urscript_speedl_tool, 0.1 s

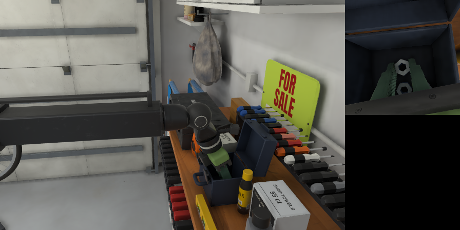R 167 527 681, 39 92 10, 28 -2 -96, 25. Camera 565, 0 40 91, 100 1 0

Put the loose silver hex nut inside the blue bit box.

speedl(in_tool([-0.002, 0.001, 0.006, 0.00, 0.00, 0.00]), a=5)
rq_move(255)
